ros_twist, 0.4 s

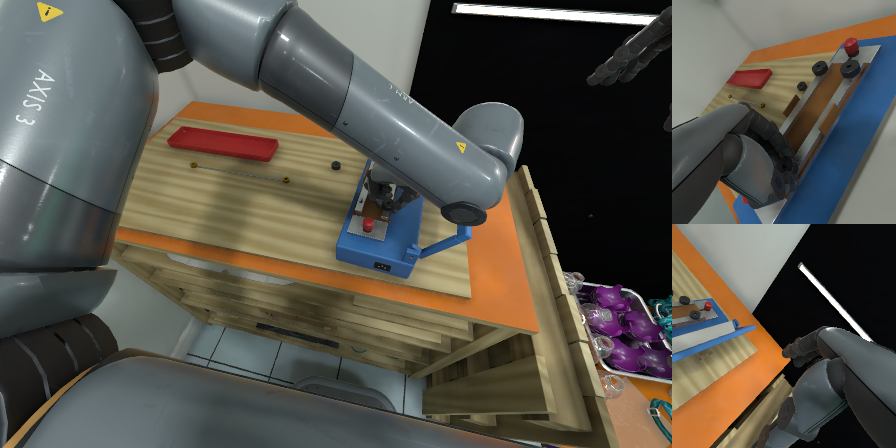R 522 -303 320, 0 0 -100, 97 26 0, 96, tips 17 -13 122, 29 106 123, 6 107 125, -18 107 121. L 472 -23 109, 0 0 -100, -54 -84 0, 14, tips 16 -32 123, 25 -63 124, 6 -61 124, -14 -42 56. Base. Camera 123 14 481, 59 12 -80, 19 -98 0

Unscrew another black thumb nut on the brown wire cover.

right_twist: {linear: {x: 0.000, y: 0.000, z: 0.000}, angular: {x: 0.00, y: 0.00, z: 0.00}}
right_gripper: {position: 0.096}
right_thumb: {thumb_x: 0.000, thumb_y: 0.000, thumb_z: 0.000}
right_index: {index_x: 0.000, index_y: 0.000, index_z: 0.000}
right_middle: {middle_x: 0.000, middle_y: 0.000, middle_z: 0.000}
right_ring: {ring_x: 0.000, ring_y: 0.000, ring_z: 0.000}
left_twist: {linear: {x: 0.001, y: 0.000, z: 0.003}, angular: {x: -0.01, y: -0.01, z: -0.26}}
left_gripper: {position: 0.016}
left_thumb: {thumb_x: -0.015, thumb_y: 0.080, thumb_z: 0.035}
left_index: {index_x: 0.002, index_y: -0.047, index_z: 0.017}
left_middle: {middle_x: 0.000, middle_y: -0.040, middle_z: 0.019}
left_ring: {ring_x: 0.000, ring_y: 0.000, ring_z: 0.000}
cmd_vel: {linear: {x: 0.000, y: 0.000}, angular: {z: 0.000}}
